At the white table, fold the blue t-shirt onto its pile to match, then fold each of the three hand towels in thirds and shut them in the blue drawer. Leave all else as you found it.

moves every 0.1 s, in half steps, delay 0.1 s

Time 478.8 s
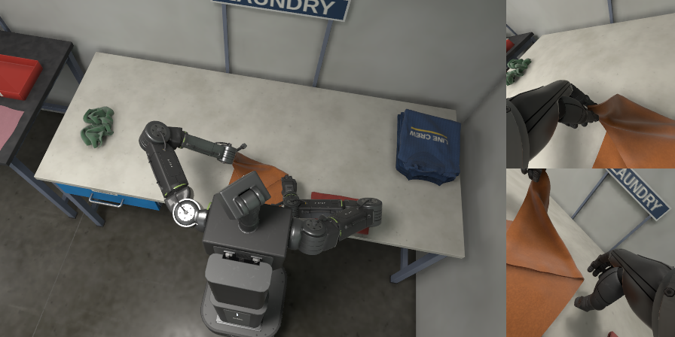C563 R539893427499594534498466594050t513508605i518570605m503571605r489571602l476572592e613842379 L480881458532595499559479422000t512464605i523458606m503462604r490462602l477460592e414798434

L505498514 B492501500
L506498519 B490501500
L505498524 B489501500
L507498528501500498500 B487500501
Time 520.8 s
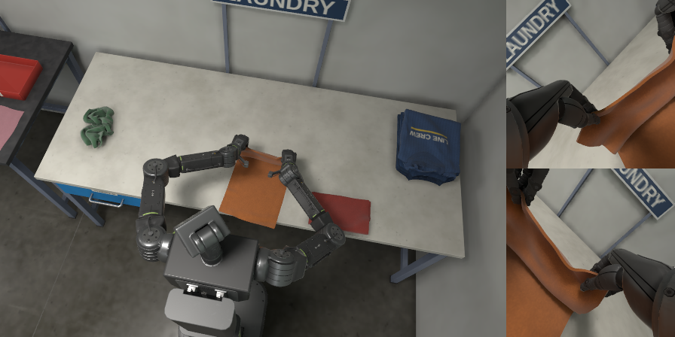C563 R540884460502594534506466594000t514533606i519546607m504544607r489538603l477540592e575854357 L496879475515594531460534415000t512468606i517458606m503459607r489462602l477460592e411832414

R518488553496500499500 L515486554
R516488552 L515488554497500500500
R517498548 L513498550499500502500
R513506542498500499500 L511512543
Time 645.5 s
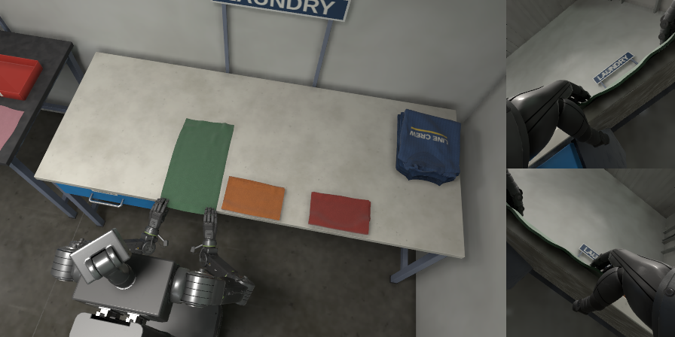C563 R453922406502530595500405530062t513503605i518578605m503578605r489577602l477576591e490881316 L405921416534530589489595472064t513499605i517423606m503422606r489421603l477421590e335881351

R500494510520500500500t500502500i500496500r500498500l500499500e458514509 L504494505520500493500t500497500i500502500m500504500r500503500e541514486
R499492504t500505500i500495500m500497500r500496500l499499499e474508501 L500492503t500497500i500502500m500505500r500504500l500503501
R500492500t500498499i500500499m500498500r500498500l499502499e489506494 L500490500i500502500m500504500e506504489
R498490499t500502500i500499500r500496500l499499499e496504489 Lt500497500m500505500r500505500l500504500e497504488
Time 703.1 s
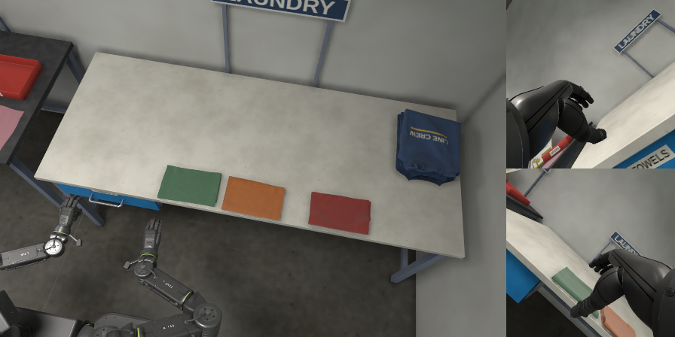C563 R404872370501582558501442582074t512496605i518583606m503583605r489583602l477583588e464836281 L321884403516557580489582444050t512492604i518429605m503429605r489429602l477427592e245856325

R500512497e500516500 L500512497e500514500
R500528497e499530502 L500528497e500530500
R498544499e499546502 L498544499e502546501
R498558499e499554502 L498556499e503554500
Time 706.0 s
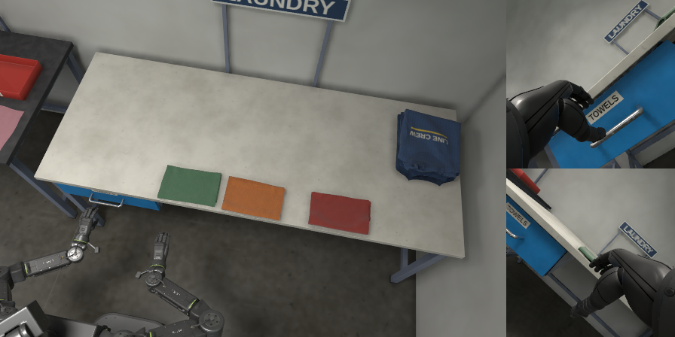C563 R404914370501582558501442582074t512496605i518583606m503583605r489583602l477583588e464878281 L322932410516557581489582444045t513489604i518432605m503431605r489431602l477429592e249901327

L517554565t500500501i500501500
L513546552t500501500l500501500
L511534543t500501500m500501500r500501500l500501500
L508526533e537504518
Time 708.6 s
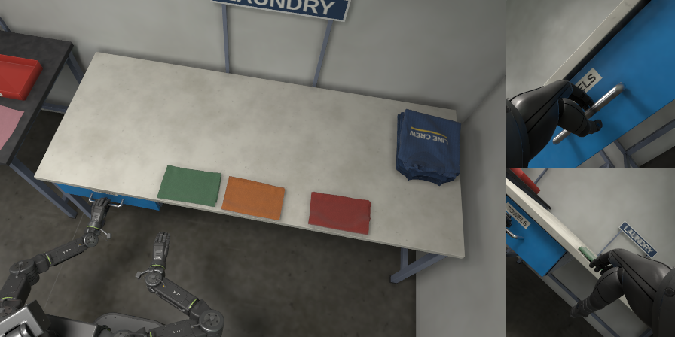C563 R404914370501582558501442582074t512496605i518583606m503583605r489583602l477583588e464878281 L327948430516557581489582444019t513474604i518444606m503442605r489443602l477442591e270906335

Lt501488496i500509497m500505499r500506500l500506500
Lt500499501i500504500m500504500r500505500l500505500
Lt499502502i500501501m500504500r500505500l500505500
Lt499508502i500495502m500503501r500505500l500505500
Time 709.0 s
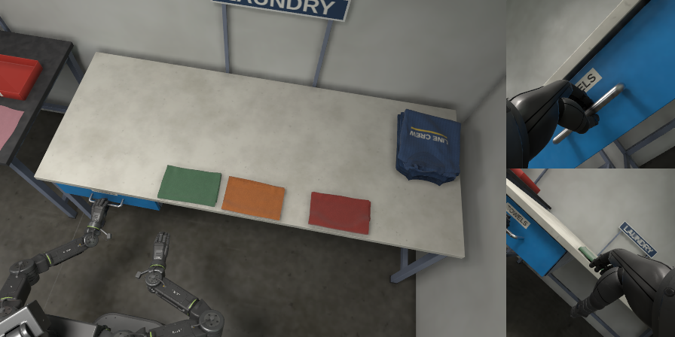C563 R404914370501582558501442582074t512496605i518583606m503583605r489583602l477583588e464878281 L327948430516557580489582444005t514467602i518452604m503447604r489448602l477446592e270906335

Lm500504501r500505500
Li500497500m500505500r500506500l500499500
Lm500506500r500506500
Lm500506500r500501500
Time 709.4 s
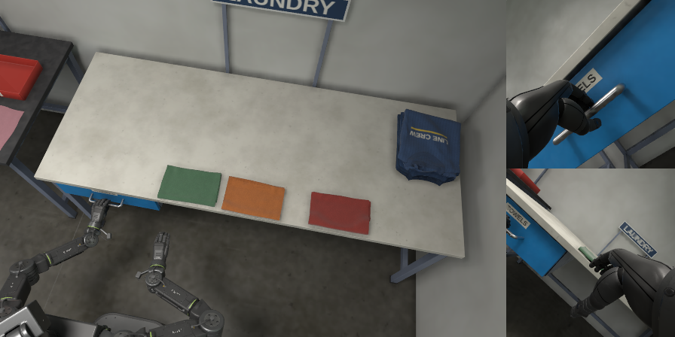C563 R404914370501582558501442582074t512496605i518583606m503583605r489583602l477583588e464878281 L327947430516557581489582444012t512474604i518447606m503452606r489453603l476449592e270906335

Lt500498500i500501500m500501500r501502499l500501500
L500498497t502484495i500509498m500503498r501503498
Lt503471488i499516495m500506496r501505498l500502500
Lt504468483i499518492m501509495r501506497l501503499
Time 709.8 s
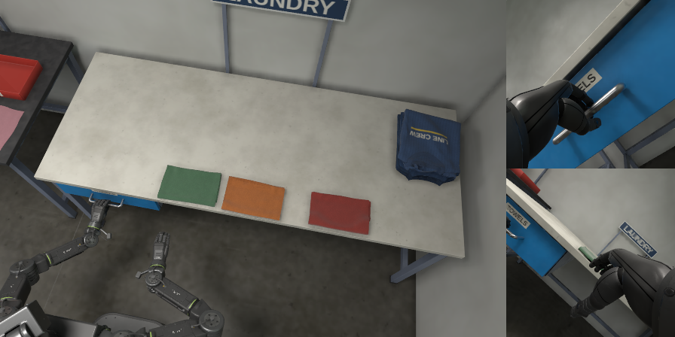C563 R404914370501582558501442582074t512496605i518583606m503583605r489583602l477583588e464878281 L327948430516557580489582444005t513470603i518449605m503456605r489454603l477448592e270906335

Lt503475486i499512494r501506497l501504499
Li499513494r501506497
Lt504476486r501505498
Lm499506497
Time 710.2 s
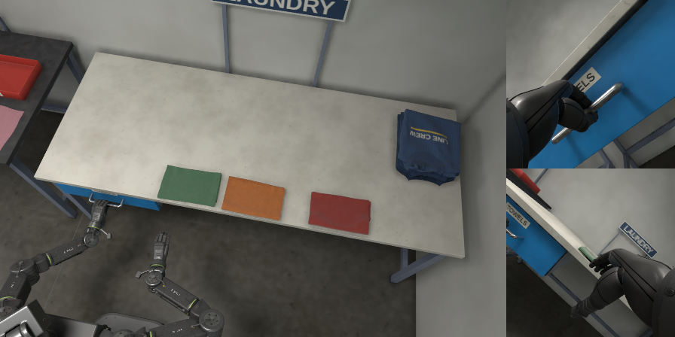C563 R404914370501582558501442582074t512496605i518583606m503583605r489583602l477583588e464878281 L327948430516557580488582444000t513463602i515456603m505460603r490456602l477448592e270906335

Lm499506497
Lt504475485i502513494r500504498
hold
hold
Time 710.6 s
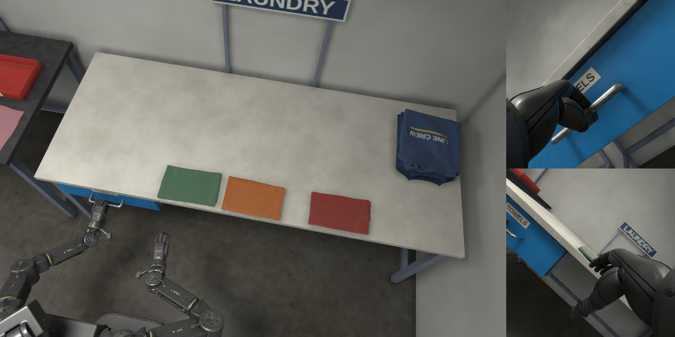C563 R404914370501582558501442582074t512496605i518583606m503583605r489583602l477583588e464878281 L327948430516558580488582444000t513463602i515456603m503460603r490456602l476448592e270906335

L498494493
L497494490
L497494488
L496496485t504475486l500504499
L498496483i500514494m502506498
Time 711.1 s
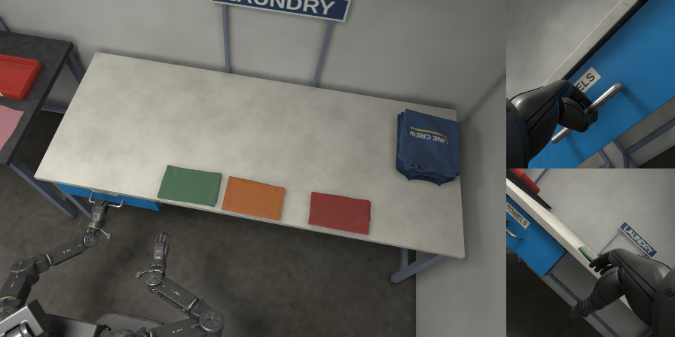C563 R404914370501582557501442582074t512496605i518583606m503583605r489583602l477583588e464878281 L327948430516557580488582444000t513463601i516455603m503460603r489456602l477448592e269906335

L496496482
L497496478
L498496473t502475486i495513494m499507496l500505499
L496496469
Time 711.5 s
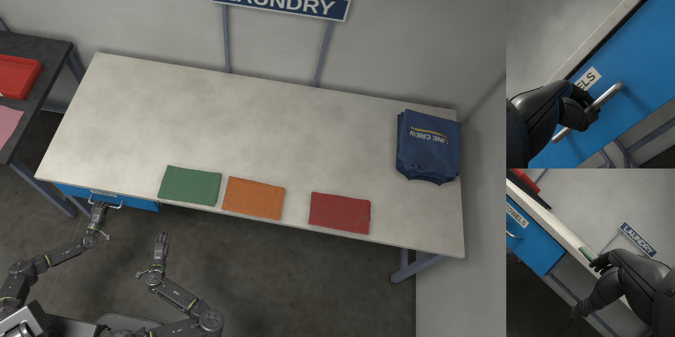C563 R404914370501582558501442582074t512496605i518583606m503583605r489583602l477583588e464878281 L326948428515557580488582444000t515463602i522456604m505460604r489456602l477448592e268906334

L496496469
L496496469t503474485m501505498l501504499
L496496469
L495496464
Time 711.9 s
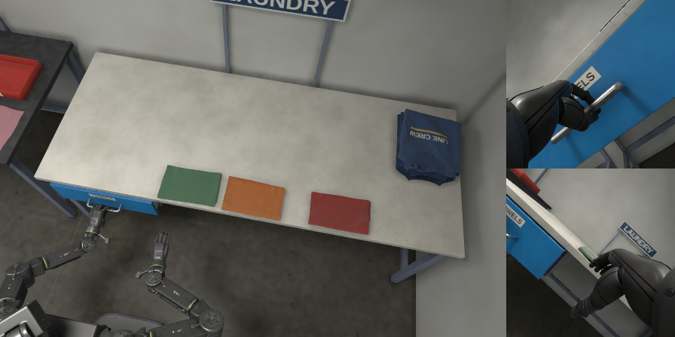C563 R404914370501582558501442582074t512496605i518583606m503583605r489583602l477583588e464878281 L325948424515557580489582444000t514463602i523458603m503462603r490458601l477449592e265907332

L493496455i494513494m502505497
L491496451
L491496448i495514493
L491494448i499516492l502504499
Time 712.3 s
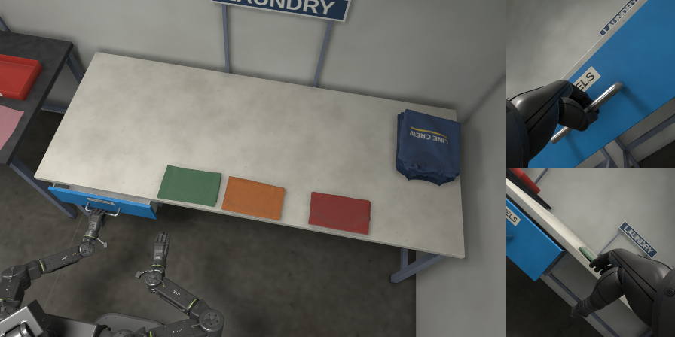C563 R404914370501582558501442582074t512496605i518583606m503583605r489583602l477583588e464878281 L324949418515557580488582444000t513462602i518456604m505462604r490458601l477449592e261908329

L491494448r500502500e472498484
L491494448
L491494448
L489496447i500516492r501503499
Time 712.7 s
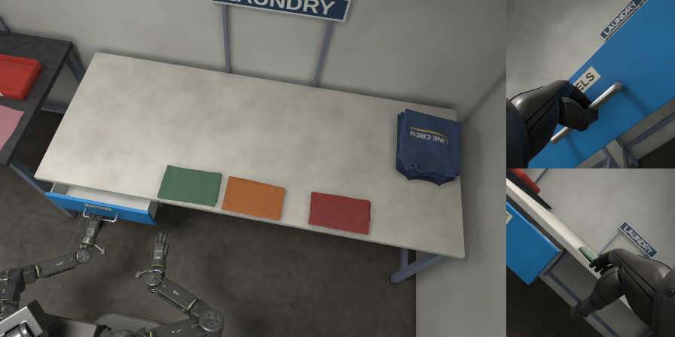C563 R404914370501582557501442582074t512496605i518583606m503583605r489583602l477583588e464878281 L323948409515557580488582444000t514463602i516456604m506462604r489458602l477449592e255907326

L489496447l502503499
L489496447
L491496448
L491496448
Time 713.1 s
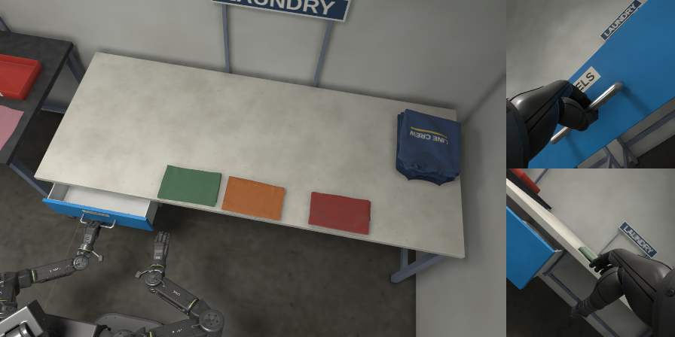C563 R404914370501582558501442582074t512496605i518583606m503583605r489583602l477583588e464878281 L321948402516557580488582444000t514462602i517456604m506462604r490458602l477449591e252908323

L492496447m498506497l501503499
L491494446
L491496446m498506496e480496483
L491496448e481494486
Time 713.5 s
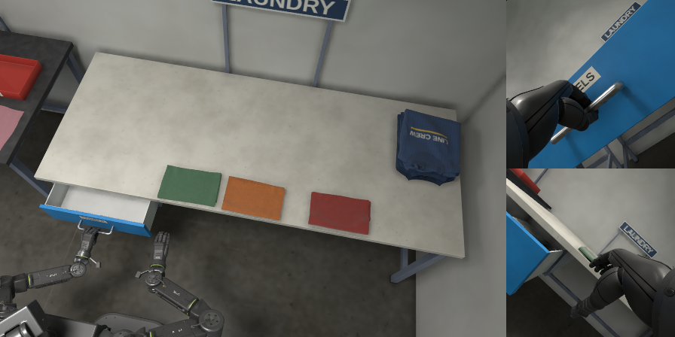C563 R404914370501582558501442582074t512496605i518583606m503583605r489583602l477583588e464878281 L320948395516557580488582444000t514463602i517456604m506462604r490458602l477449591e249908319

L491496448
L491496448
L491496448
L492496447
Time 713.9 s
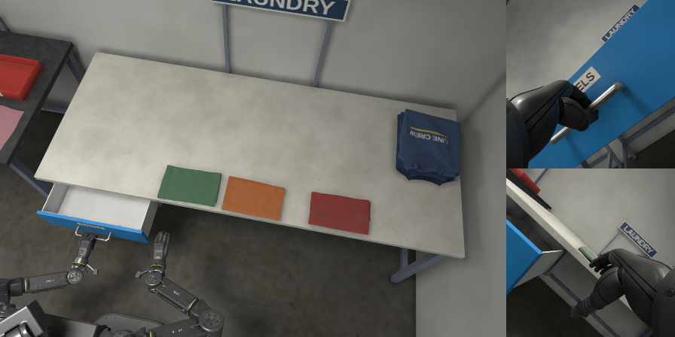C563 R404914370501582558501442582074t512496605i518583606m503583605r489583602l477583588e464878281 L318948387516557580488582444000t514463602i517456604m506462604r490458602l477449591e246907317

L492496447
L492496447e485506464
L491494448e485510454
L491496448m499507496e485512449
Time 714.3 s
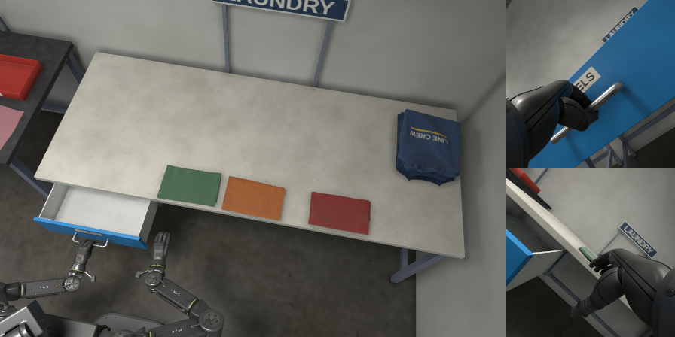C563 R404914370501582558501442582074t512496605i518583606m503583605r489583602l477583588e464878281 L317948379516557580489582444000t514463602i517456604m506462604r490458602l477449591e243907313

L493496450e487508458
L493494462m499505497
Lt505474484m501502499
Lr500501500
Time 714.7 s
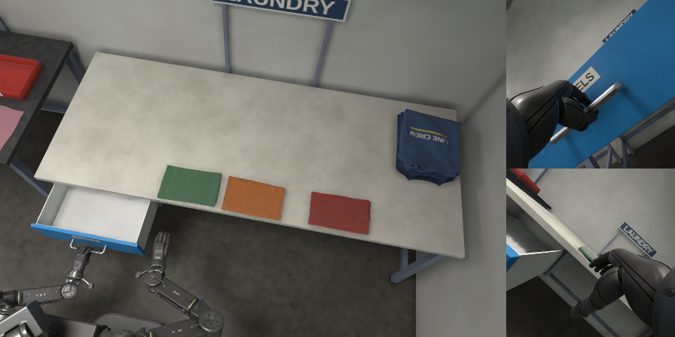C563 R404914370501582558501442582074t512496605i518583606m503583605r489583602l477583588e464878281 L316948372516558580488582444000t512462602i517457604m503463603r490459601l477449591e241908306

Lt506473484
L501494496m501504498
Lr500502499
L500496490r500503499
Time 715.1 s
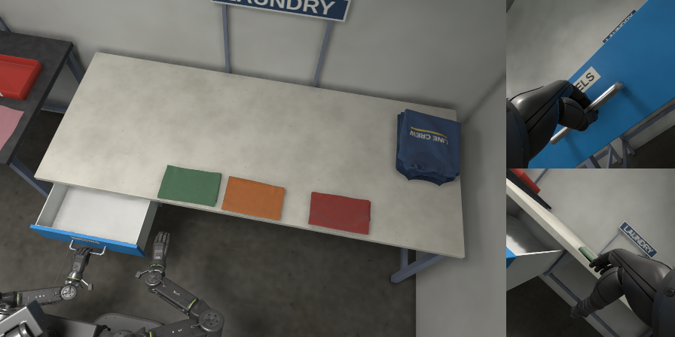C563 R404914370501582558501442582074t512496605i518583606m503583605r489583602l477583588e464878281 L315948371516557580489582444000t513462602i517457604m504462604r490458602l477449591e241908305

L498496483i499516491m500505497
L496496475l500502499e493504480
L496496469m499506496e493506472
L496496469i498516492m499507496e493506470
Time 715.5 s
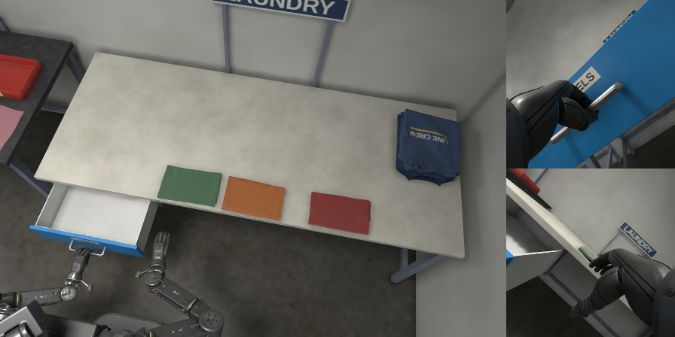C563 R404914370501582557501442582074t512496605i518583606m503583605r489583602l477583588e464878281 L315948370516557580489582444000t514462602i518457604m505462604r489459602l477449591e240908304

L496496469e494506471
L496496469i498515492m499506496e494504471
L496496469m500503499e494504471
L495496466m500502499r501503499e494502471
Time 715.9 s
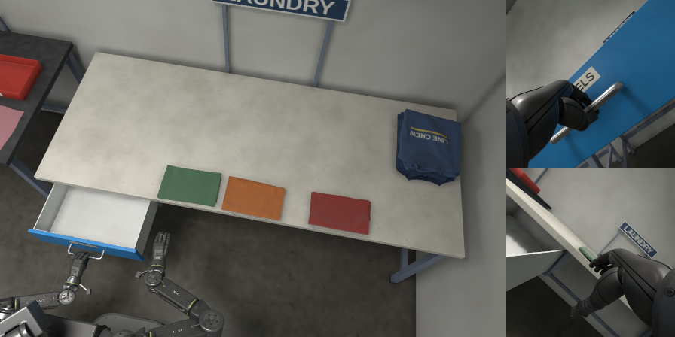C563 R404914370501582557501442582074t512496605i518583606m503583605r489583602l477583588e464878281 L314948366516557580489582444000t513462602i518457604m503463604r489459602l477449591e239909300

L494496468i498516492e494502471
L496496469e494502471
L496496469e494502471
L496496469i498517491e495502474
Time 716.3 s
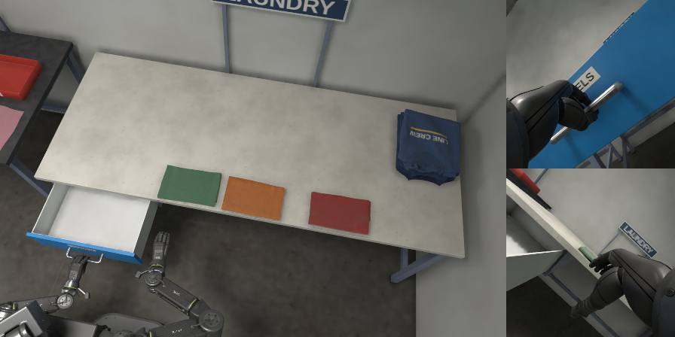C563 R404914370501582558501442582074t512496605i518583606m503583605r489583602l477583588e464878281 L313948361516557580489582444000t513462602i518457604m503462604r490459602l477449591e238909295

L494496468
L496496472t506474485
hold
hold
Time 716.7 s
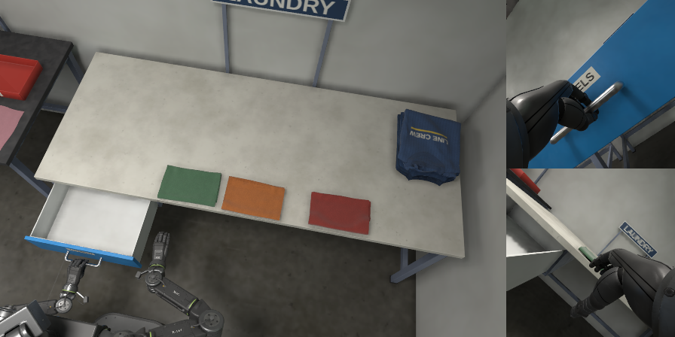C563 R404914370501582558501442582074t512496605i518583606m503583605r489583602l477583588e464878281 L313948357516557580489582444000t513462602i518457604m503462604r490459602l477449591e237909292

hold
hold
L499496484
L496496475e497498480
L495496466e494498471
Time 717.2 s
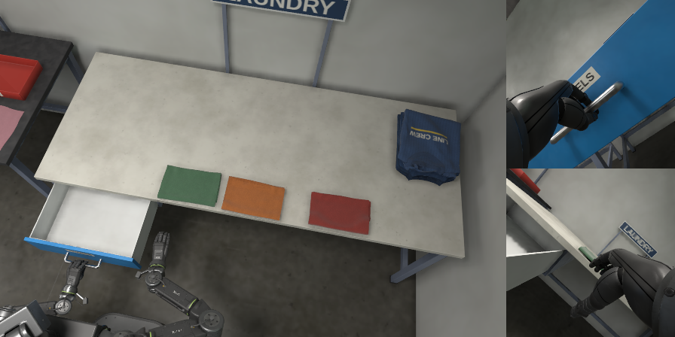C563 R404914370501582557501442582074t512496605i518583606m503583605r489583602l477583588e464878281 L312948356516557581489582444000t513462602i518457604m503462604r490459602l477449591e237909291

L495496464e495498466
L495496464l501502500e494500468
L495496464e496498469
L495496464m501504498e496498469
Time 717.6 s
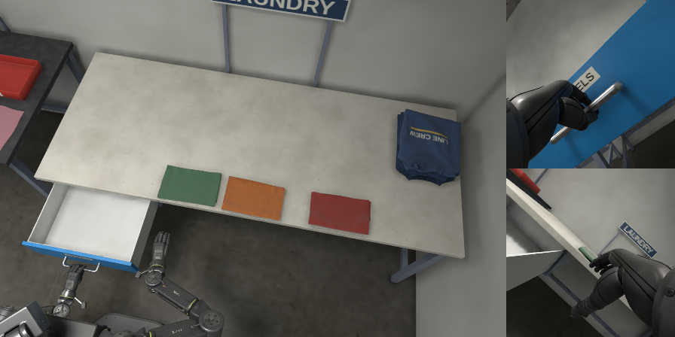C563 R404914370501582558501442582074t512496605i518583606m503583605r489583602l477583588e464878281 L311948351516557580489582444000t513462602i518457604m503462604r490459602l477449591e236909287

L495496464l500503500e497496468
L495496464t507473484e497496468
L495496466e497496468
L496496475i498518490l501504499
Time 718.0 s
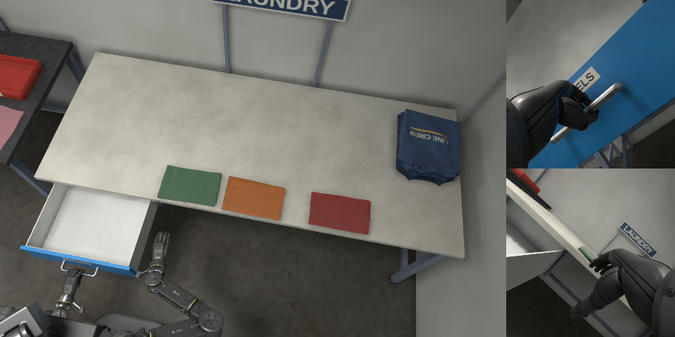C563 R404914370501582558501442582074t512496605i518583606m503583605r489583602l477583588e464878281 L310948346516557580489582444000t513462602i518457604m503462604r490459602l476449592e236908282

hold
L500496490
hold
hold
Lt503486493i499509496m501502499r500501499l500502500
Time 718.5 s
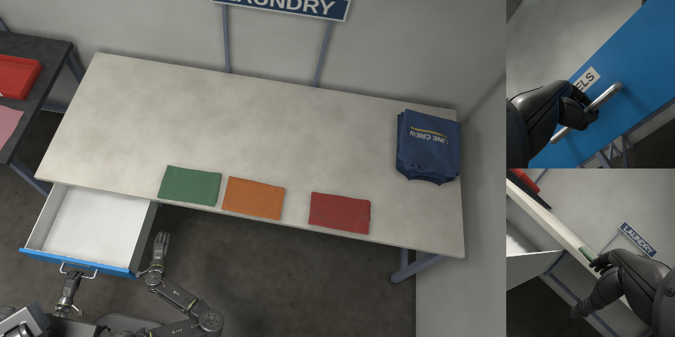C563 R404914370501582558501442582074t512496605i518583606m503583605r489583602l477583588e464878281 L310948344516557581488582444000t513462602i518457604m503462604r490459602l476449592e235908279

Lt501500500i500501500m500501500r500501500l501500500
Lt500501500i500499500m500499500r500499500l500499500
Lt500501500i500499500m499498500r500498500l500498500
Lt500501500i500498500m500497500r500497500l500498500
Lt500502500i500498500m500497500r500497500l500497500
Lt500508501i500493500m500490500r500487501l500495500
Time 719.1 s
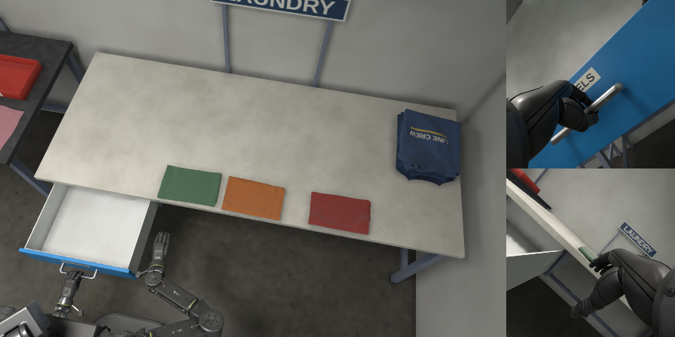C563 R404914370501582558501442582074t512496605i518583606m503583605r489583602l477583588e464878281 L310948344516557581489582444000t513466603i518454605m503460605r490456603l477447592e235908279

Lt500511501m500488500r500491500l500497500
Lt500508501l500500499
Lt500502501r500499499l500501500
Lt500504501i500495501m501493501r500495499l500496500
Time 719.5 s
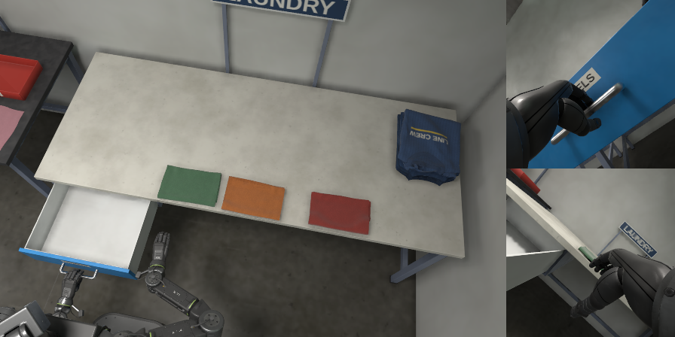C563 R404914370501582558501442582074t512496605i518583606m503583605r489583602l477583588e464878281 L310948344516557581489582444015t513475604i518448605m503448604r490447603l477444591e235908279

Lt500506501i500493501m501493501r500493500l500494500
Lt500505500
hold
hold
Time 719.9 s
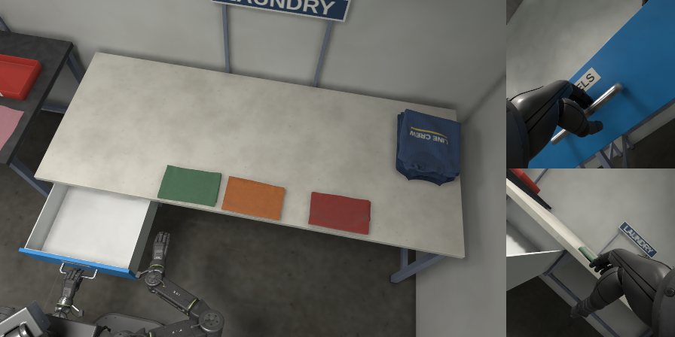C563 R404914370501582558501442582074t512496605i518583606m503583605r489583602l477583588e464878281 L310948344515557581489582444027t513480605i518441606m504441606r490440602l477439591e235908279

hold
Lt500504500i500496500m500496500r500496500l500496500
Lt500507500i500494500m500494500r500494500l500494500
Lt500506500
hold
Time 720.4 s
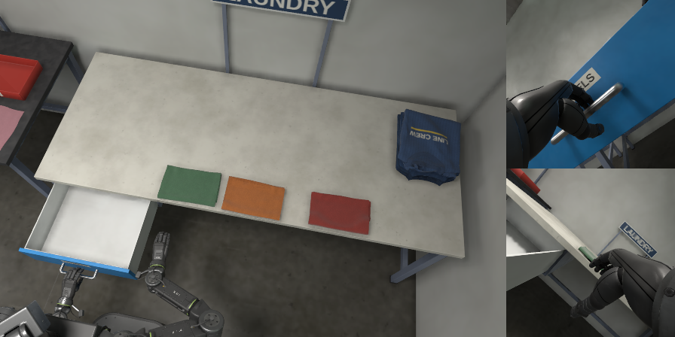C563 R404914370501582558501442582074t512496605i518583606m503583605r489583602l477583588e464878281 L310948344515557581489582444038t513486604i518435606m504436606r490435602l477433592e235908279

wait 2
L499496494t500502500i500498500m500497500r500498500l500498500
L498492489
L496484479t500503500i500497500r500497500l500497500
L494476471t500502500e488486473
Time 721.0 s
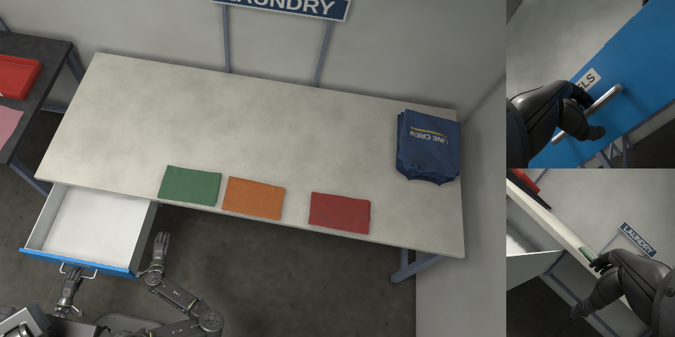C563 R404914370501582558501442582074t512496605i518583606m503583605r489583602l477583588e464878281 L310948343515557580489582444043t512488604i518433606m504433606r490433602l477431592e235908279

L493476470m500499500r500499500e490486467
hold
hold
hold
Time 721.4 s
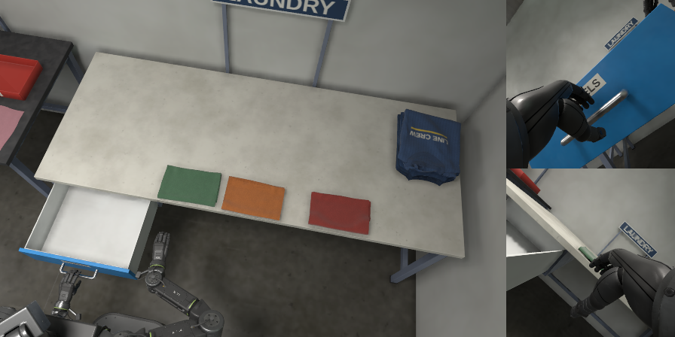C563 R404914370501582558501442582074t512496605i518583606m503583605r489583602l477583588e464878281 L309944339516557580489582444046t512490604i518431606m504431606r490431602l477429592e233906275

hold
R500488497 L498478493501512498500t500502500i500498500m500498500r500498500l500498500
R500480497 L494458488504522498500
R500470497 L492442484507532498500t500504500i500496500m500496500r500496500l500496500
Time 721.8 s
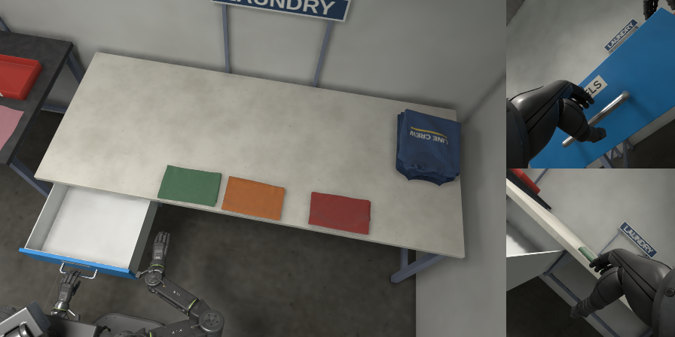C563 R404914370501582558501442582074t512496605i518583606m503583605r489583602l477583588e464878281 L309943339518557580487582444048t512491604i518430606m504430606r489430602l477428592e233905275

R498470499 L492438484510536497500t500503500i500498500m500498500r500498500l500498500
R497470500 L493438492508538496500t500504500i500497500m500497500r500497500l500498500
R498472503 L495440504507538498500i500497500m500497500r500497500
R498474503 L496440512504538498500t500503500m500497500r500497500l500498499
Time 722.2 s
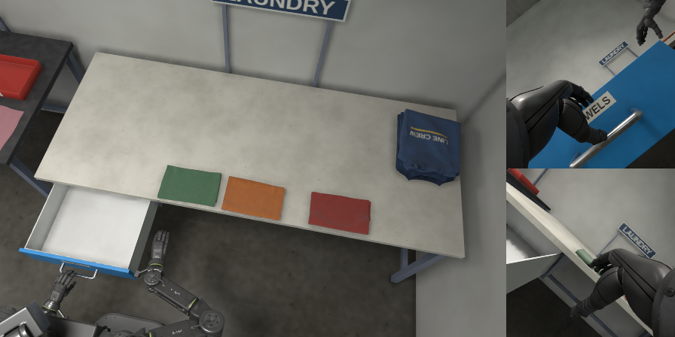C563 R404909370501582557501443582074t512496605i518583606m503583605r489583602l477583588e465877281 L309933337534554577479584451055t512495604i518427606m504427606r489427602l477424591e224894281

R498474503 L498440516504538498500t500503500i500497500m500497500r500497500l500498499
R496476502 L497440518502538497500
R496474502 L497440518502538497500t500503500i500497500m500497500r500497500l500496498
R496474502 L497442518502538497500
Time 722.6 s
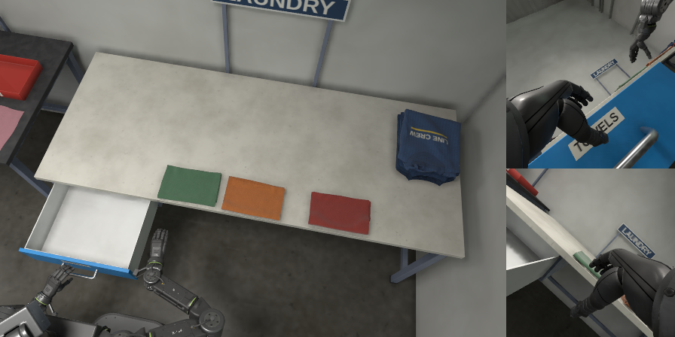C563 R404905370501582557501443582074t512496605i518583606m503583605r489583602l477583588e465875282 L309924339550552569470585458061t512498605i518424606m504424606r489423602l477425592e218881290

R496474505 L499442522504536498500t500503500i499497500m500497500r500497500l499494498
R496476512 L512446541499522502500
R493476522 L525452564495506506500t500503500i500497500m500497500r500497500l499495498
R493476530 L537456580491492508500
